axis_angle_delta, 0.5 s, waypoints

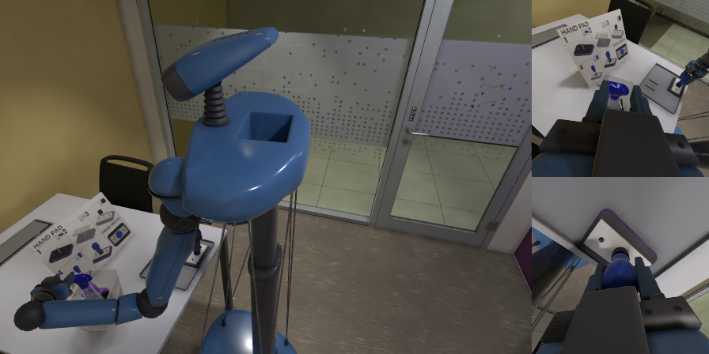R 278 -234 85, 1 0 -100, 69 -73 0, 46. L 543 245 376, 34 -85 -41, -93 -37 0, 36. Base. Camera -252 834 1281, 13 -82 -56, -99 -16 0

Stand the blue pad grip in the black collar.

right position: 0.0 0.0 -0.4; rotation: 0.01 0.00 -1.00 64.8; gripper: 3.6
left position: 0.1 0.0 0.0
base: 0.0 0.0 0.0
